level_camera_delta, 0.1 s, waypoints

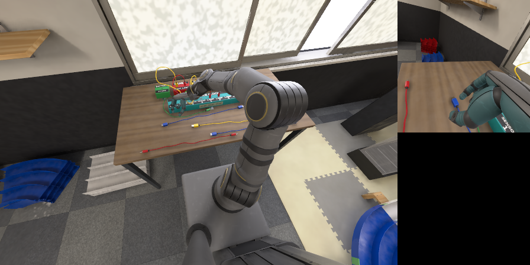R -105 486 417, -27 86 -42, -84 0 54, 15, tips 12 20 104, 12 59 106, 6 37 62. Base. Camera 625, 0 85 53, 100 0 0

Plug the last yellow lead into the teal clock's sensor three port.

R580550510480551520499t500501500i500500500m500500500 B500500500
